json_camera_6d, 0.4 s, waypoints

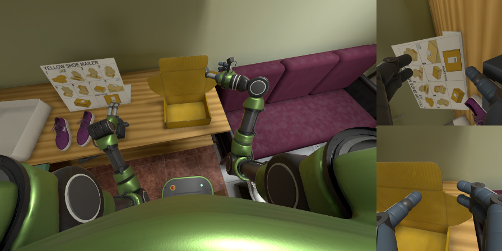R 125 -277 616, -33 -68 66, 94 -29 16, 52, tips 0 -35 145, 12 34 146, -12 34 147. L -417 -83 742, -16 -68 72, -24 73 64, 79, tips 0 49 145, 12 -48 146, -12 -47 147. Base. Camera 775, 0 -45 -89
{"right": {"position": [0.125, -0.277, 0.616], "rotation": [-0.082, -0.673, -0.735, 0.942, -0.293, 0.163], "gripper": 0.052, "thumb": [0.000, -0.035, 0.145], "index": [0.012, 0.034, 0.146], "middle": [-0.012, 0.034, 0.147]}, "left": {"position": [-0.417, -0.083, 0.742], "rotation": [0.957, 0.070, 0.282, -0.241, 0.732, 0.637], "gripper": 0.079, "thumb": [0.000, 0.049, 0.145], "index": [0.012, -0.048, 0.146], "middle": [-0.012, -0.047, 0.147]}, "base": [0.000, 0.000, 0.000]}

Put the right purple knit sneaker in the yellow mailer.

{"right": {"position": [0.124, -0.291, 0.597], "rotation": [-0.070, -0.613, -0.787, 0.933, -0.319, 0.166], "gripper": 0.052, "thumb": [0.000, -0.035, 0.145], "index": [0.012, 0.034, 0.146], "middle": [-0.012, 0.034, 0.147]}, "left": {"position": [-0.515, -0.068, 0.745], "rotation": [0.662, 0.611, 0.434, -0.744, 0.606, 0.282], "gripper": 0.079, "thumb": [0.000, 0.048, 0.145], "index": [0.012, -0.048, 0.146], "middle": [-0.012, -0.047, 0.147]}, "base": [0.000, 0.000, 0.000]}
